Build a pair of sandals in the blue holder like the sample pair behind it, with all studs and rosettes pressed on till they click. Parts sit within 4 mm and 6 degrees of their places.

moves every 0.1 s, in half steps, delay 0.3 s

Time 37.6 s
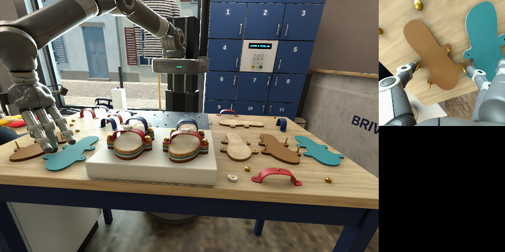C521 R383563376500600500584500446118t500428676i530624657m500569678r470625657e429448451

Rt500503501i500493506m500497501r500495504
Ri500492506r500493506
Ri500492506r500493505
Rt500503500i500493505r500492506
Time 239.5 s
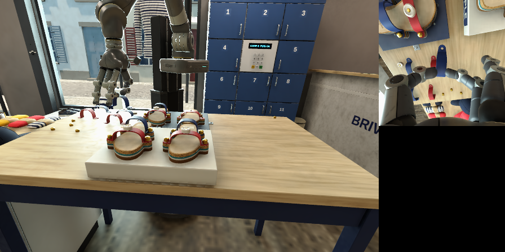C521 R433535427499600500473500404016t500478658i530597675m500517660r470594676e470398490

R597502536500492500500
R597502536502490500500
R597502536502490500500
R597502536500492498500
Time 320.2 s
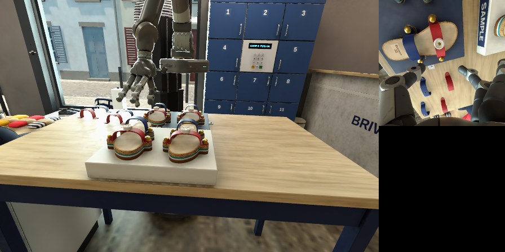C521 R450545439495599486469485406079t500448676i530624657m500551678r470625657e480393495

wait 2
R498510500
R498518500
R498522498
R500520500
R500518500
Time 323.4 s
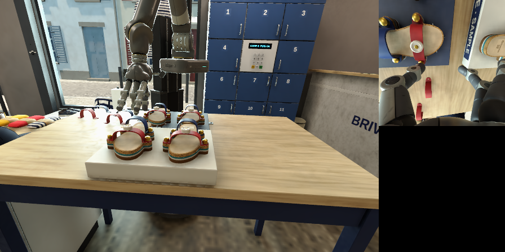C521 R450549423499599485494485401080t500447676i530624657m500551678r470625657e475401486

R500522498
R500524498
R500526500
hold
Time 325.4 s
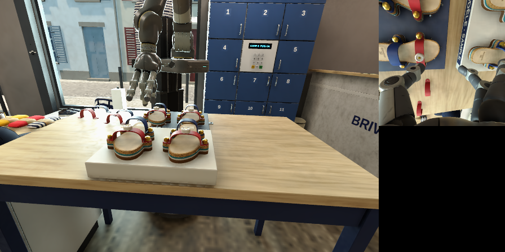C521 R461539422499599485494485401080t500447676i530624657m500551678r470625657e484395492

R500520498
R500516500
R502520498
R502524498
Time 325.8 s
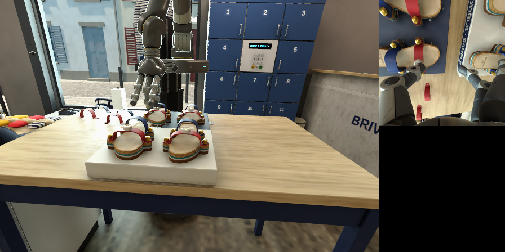C521 R462543421499599485494485401080t500447676i530624657m500551678r470625657e484397489

R502526498
hold
hold
Rt500498502
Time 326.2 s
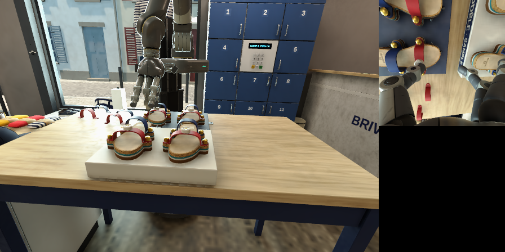C521 R462544422499599488493488401079t500448675i530624657m500551678r470625657e484398487

hold
R502522498
R502514498
R502506500t500498502
R502500502t500498502
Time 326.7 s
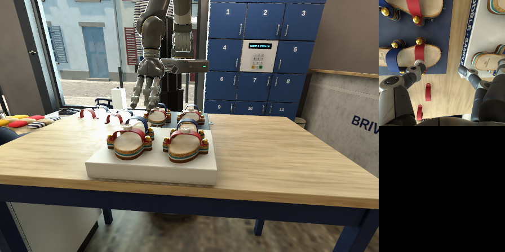C521 R462544422499599489494489401079t500448675i530624657m500551678r470625657e485399487

R502494502
R506488502
R512484499t500499500
R530490498t500501499
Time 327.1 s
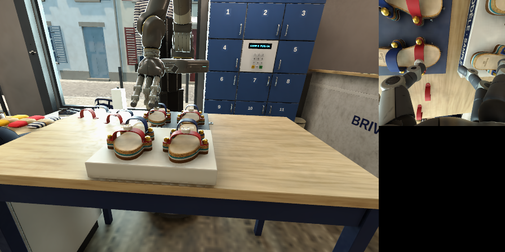C521 R463543422499599487494487401080t500447677i530624657m500551678r470625657e484397489

R548502496
R552520496t500501499
R544532498
R526538498
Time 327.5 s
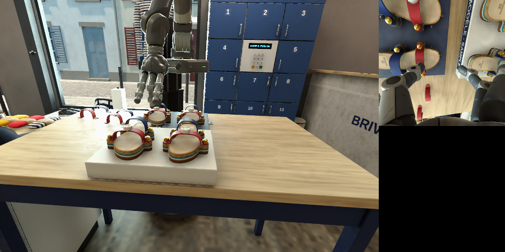C521 R469541421499599485494485401080t500447677i530624657m500551678r470625657e488396491

R512536499
R504528500
R500522500
R500518498
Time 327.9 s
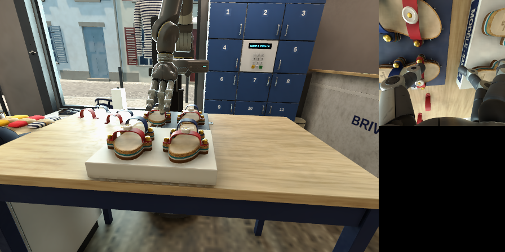C521 R476549421499599485494485401080t500447676i530624657m500551678r470625657e491400486

R500522498
R500524498
R500524498
R500524498
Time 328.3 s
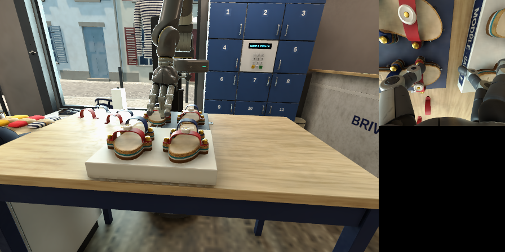C521 R476551421499599487493487401079t500448675i530624657m500551678r470625657e491401484

Rt500498501
hold
hold
R500514502t500498502
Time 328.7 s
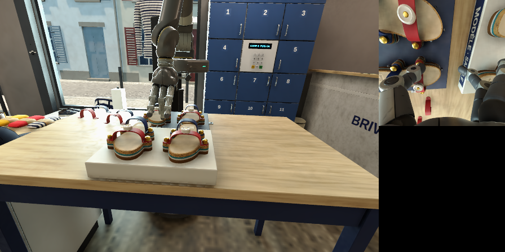C521 R476551420499599489493489401079t500448675i530624657m500551678r470625657e491402483

R500506502
R500498502t500497502
R500492504
R501486508494496500500
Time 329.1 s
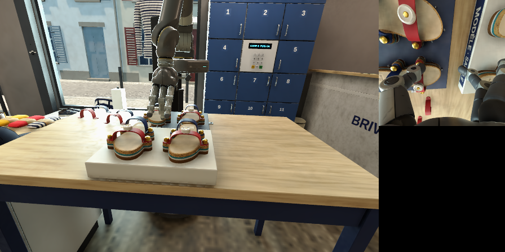C521 R476551421499599488493488401079t500448676i530624657m500551678r470625657e491402484

R501480514496492500500t500499500
R505482534498484500500t500501499
R508490552500476500500
R509498557500472500500
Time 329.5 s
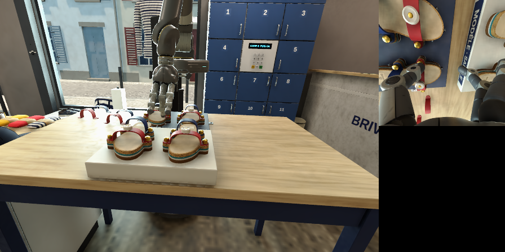C521 R476548422499599485496485401081t500446677i530624657m500551678r470625657e490399487

R508506554500474500500
R505512538500484500500
R504516520502492500500
R501518508
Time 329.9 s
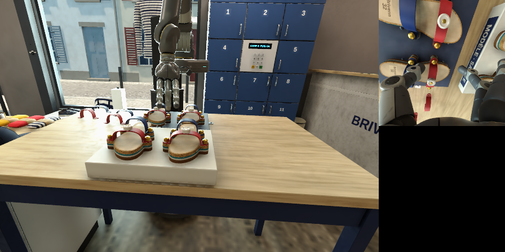C521 R478547434502599485516485402080t500447676i530624657m500551678r470625657e485394494

R500520500
R500518498
R502522498
R502524496
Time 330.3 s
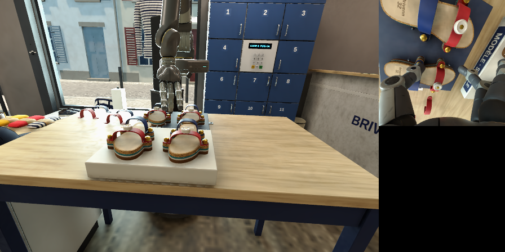C521 R478550437503599486519486403080t500447676i530624657m500551678r470625657e484395492

R500524496
hold
hold
R500514498t500499502
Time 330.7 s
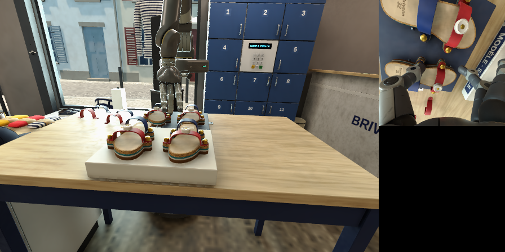C521 R478551437502599489519489403079t500448675i530624657m500551678r470625657e486396490

R500504500
R500498500
R502492500
R512480499494506498500
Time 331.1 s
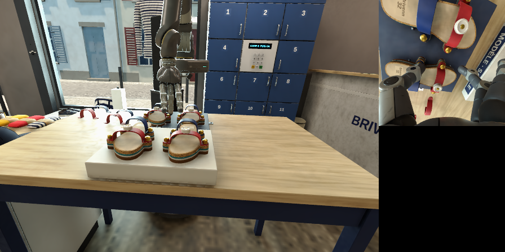C521 R478551437502599489519489403080t500447676i530624657m500551678r470625657e486396491

R524470498496516498500
R548470498498528500500t500501499
R564478497498534500500e558490519
R554494496500526500500e539498509
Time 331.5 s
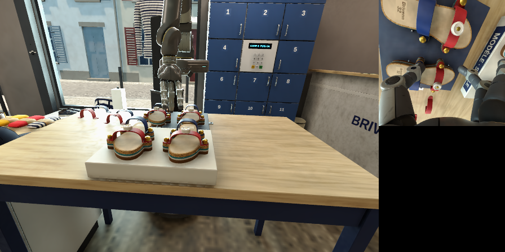C521 R481547437502599486514485402080t500447677i530624657m500551678r470625657e487393495

R528506498500514500500
R510508499500506500500
hold
hold
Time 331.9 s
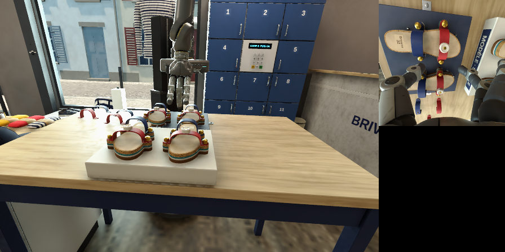C521 R491545436499599485495485401079t500448676i530624657m500551678r470625657e497392497

hold
hold
hold
hold
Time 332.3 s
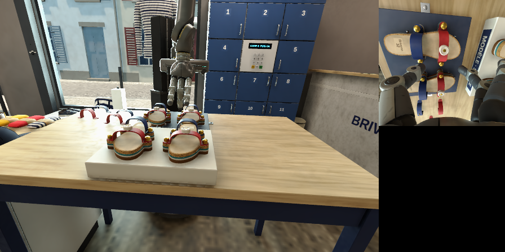C521 R492545436499599485494485401079t500448676i530624657m500551678r470625657e497392497

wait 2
R500508498
R502518498
R500520498500502500500
R500518500
R500518500
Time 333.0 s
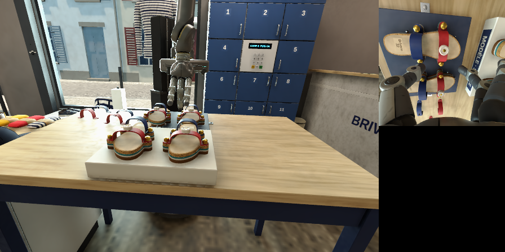C521 R492547436499599485494485401079t500448676i530624657m500551678r470625657e497393495

R500518500
R500516500
R500520500
R500522498t500498501
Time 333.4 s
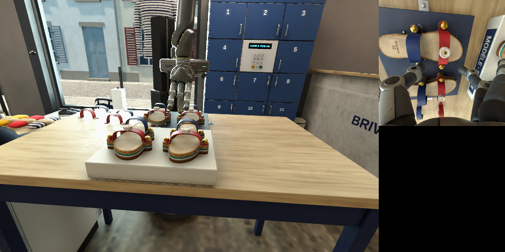C521 R492551436499599485493485401079t500448676i530624657m500551678r470625657e497395492

R500524496
hold
Rt500497502
hold
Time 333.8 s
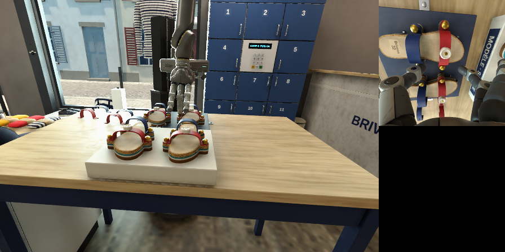C521 R492551436499599488493488401078t500449675i530624657m500551678r470625657e497396491

hold
R500514502t500497502
R500504502
R500498502t500497502
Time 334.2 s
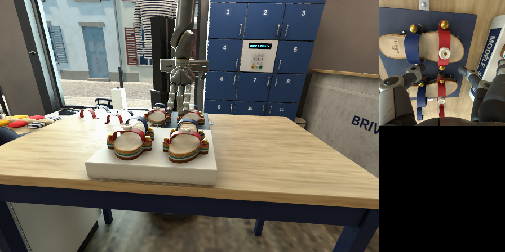C521 R492551435499599489493489401079t500448675i530624657m500551678r470625657e497397491

R500492502
R497484492
R494478474t500499500
R490486447t500502499
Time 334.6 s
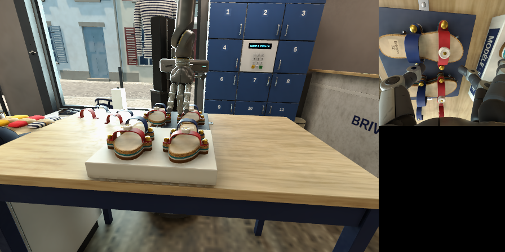C521 R492551436499599487493487401080t500447677i530624657m500551678r470625657e497395492

R484498429
R485510441
R491516465
R497518484
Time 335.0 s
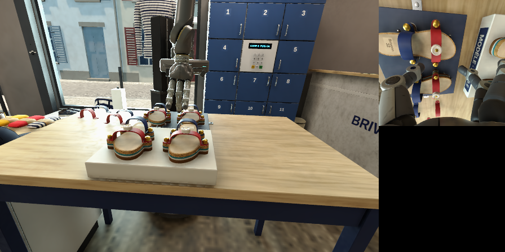C521 R490547427499599485493485401081t500446677i530624657m500551678r470625657e497397490

R500518496
R500518500
R502522500
R502524498
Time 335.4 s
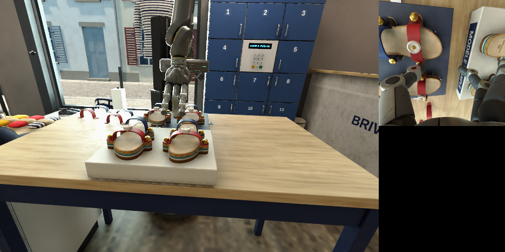C521 R488550420499599486493486401080t500448676i530624657m500551678r470625657e496401485

R502524498
R502524500t500498501
hold
hold
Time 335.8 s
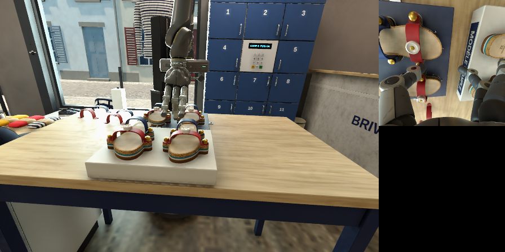C521 R488551420499599488493488401079t500448675i530624657m500551678r470625657e496402484

R502514502
R502506502t500498502
R502498502
R502492504
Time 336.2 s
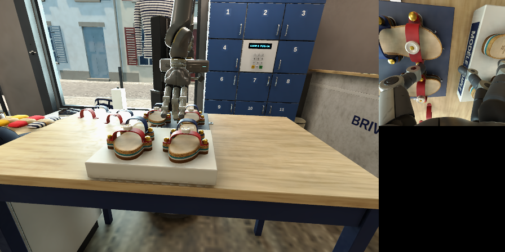C521 R488551420499599489493489401079t500448675i530624657m500551678r470625657e496402484

R508480501t500498501
R516464501t500500499
R532454499t500501499
R546452498
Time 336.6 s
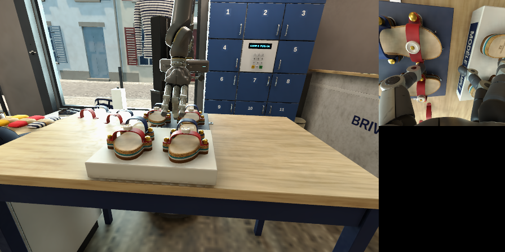C521 R489550420499599486493486401081t500446677i530624657m500551678r470625657e497400487

R548464496
R540484497
R524508498
R512526499
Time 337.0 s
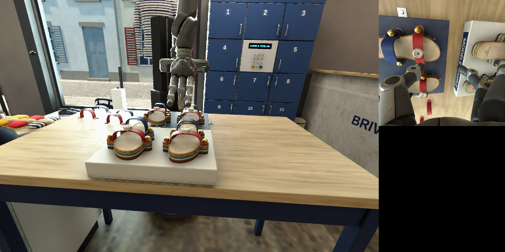C521 R497540420499599485493485401080t500447676i530624657m500551678r470625657e502395494

R504528498
R500520498
R500516500
R500520498
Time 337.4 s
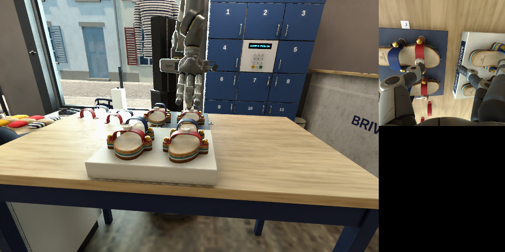C521 R501542420499599485493485401080t500447676i530624657m500551678r470625657e504397491

R500524498
R500526498
hold
Rt500499502
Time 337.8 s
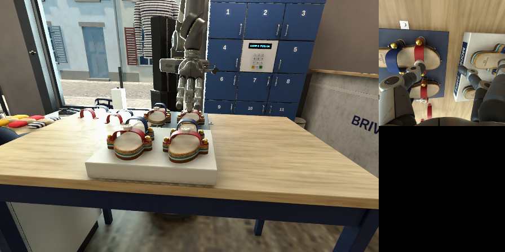C521 R501544419499599487493487401080t500448675i530624657m500551678r470625657e504398490

hold
hold
R500514500t500498502
R500506500
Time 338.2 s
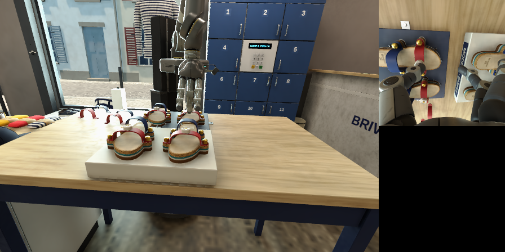C521 R501544419499599489493489401079t500448675i530624657m500551678r470625657e504399489

R500500502t500498502
R500494502
R506488502
R514484499t500500499
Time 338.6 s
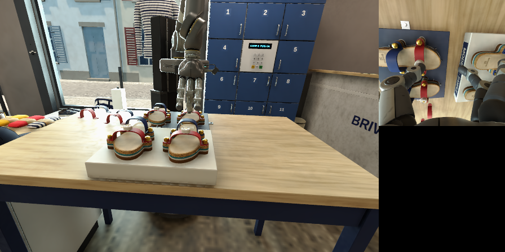C521 R501543419499599488493488401079t500448676i530624657m500551678r470625657e504398490

R530492498
R546504496t500501499
R552520494
R544532495
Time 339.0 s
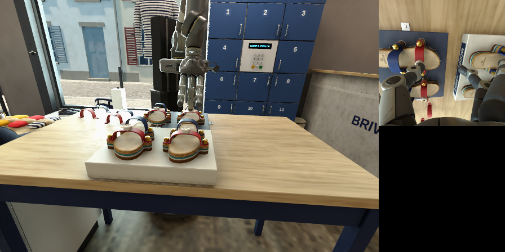C521 R503541419499599485493485401081t500447677i530624657m500551678r470625657e506397493

R526536498
R512536499
R502530500
R500522500
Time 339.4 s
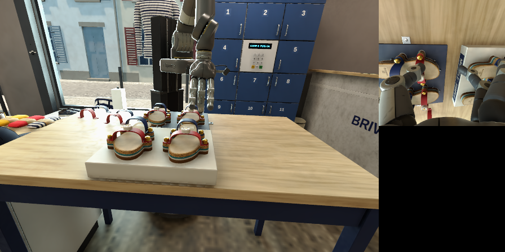C521 R514546418499599485493485401080t500447676i530624657m500551678r470625657e512401489

R500518500
R500522498
R500524498
R500526498
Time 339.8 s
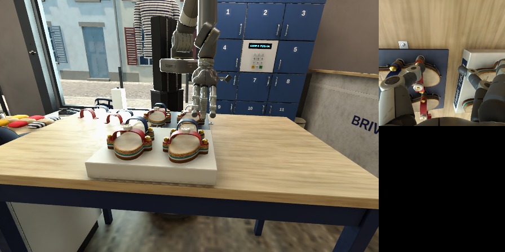C521 R514550418499599486493486401079t500448676i530624657m500551678r470625657e512403487

Rt500498501
hold
hold
R498514502
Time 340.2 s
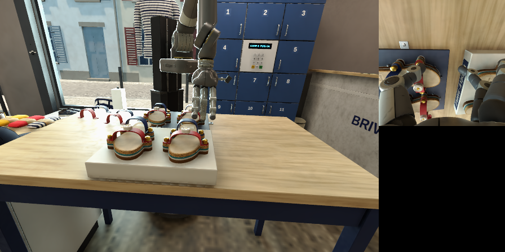C521 R514551418499599488493488401079t500449675i530624657m500551678r470625657e512404485

R498506502
R500500502t500497502
R500494502
R500488506494496500500
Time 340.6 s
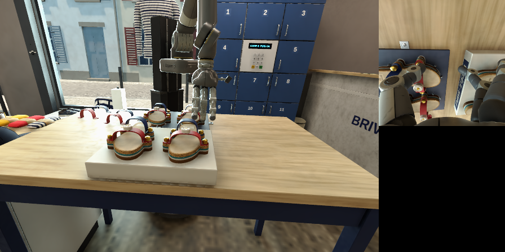C521 R514551418499599489493489401079t500449675i530624657m500551678r470625657e512404486

R501480516496492500500
R505482536498484500500t500501499
R508490552498476500500
R509500557500474500500
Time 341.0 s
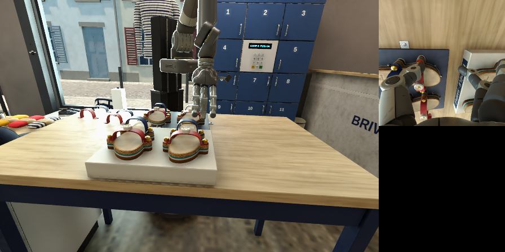C521 R514549419499599486495486401081t500446677i530624657m500551678r470625657e511401489

R508506554500476500500
R507512538500482500500
R504516520500490500500
R501518508
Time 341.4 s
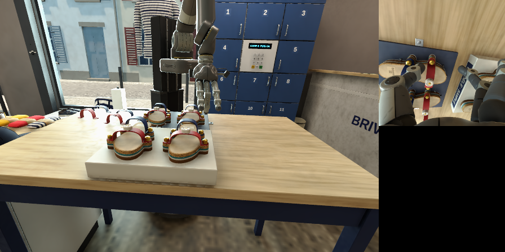C521 R516547430502599485512485402080t500447676i530624657m500551678r470625657e508396495

R500518500502500500500
R500518498
R500522498
R500522498
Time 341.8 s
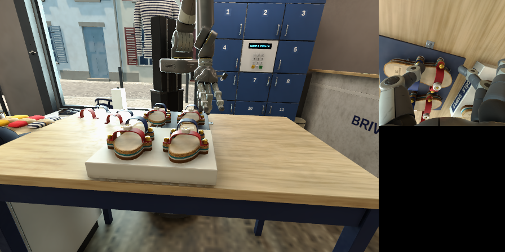C521 R517550434503599485519485403080t500448676i530624657m500551678r470625657e507397493

R500524498t500499501
hold
Rt500498502
hold
